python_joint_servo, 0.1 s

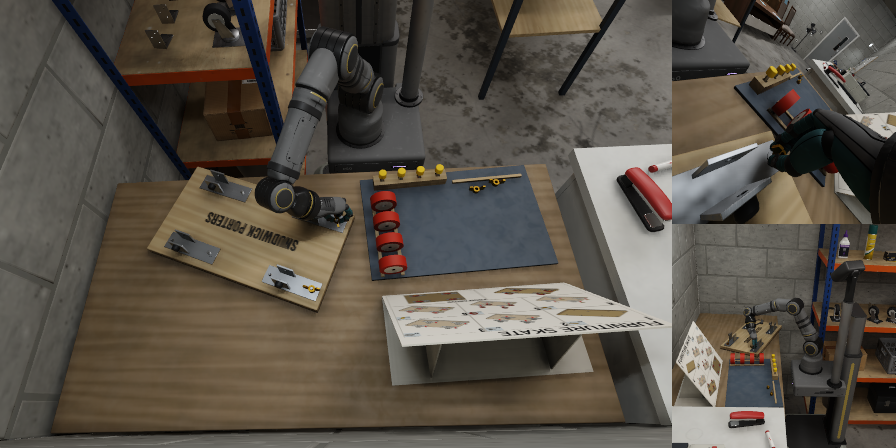R joints 27 24 2 91 31 91 -131, 415 -72 53, -3 6 -100, -16 99 6, 6, tips 13 28 104, 20 44 105, 5 50 105. Torso joints 409. Base. Camera 842 -33 890, -44 -4 -90, 1 100 -5
arm.servo_j([0.477, 0.420, 0.043, 1.593, 0.542, 1.589, -2.278])
arm.gripper.move(0.006)
arm.move_thumb(0.013, 0.028, 0.104)
arm.move_index(0.020, 0.044, 0.105)
arm.move_middle(0.005, 0.050, 0.105)
torso.move(0.409)
base.move(0.000, 0.000, 0.000)

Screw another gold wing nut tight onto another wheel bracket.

arm.servo_j([0.470, 0.423, 0.047, 1.591, 0.545, 1.581, -2.270])
arm.gripper.move(0.000)
arm.move_thumb(0.013, 0.039, 0.101)
arm.move_index(0.019, 0.040, 0.104)
arm.move_middle(0.005, 0.043, 0.102)
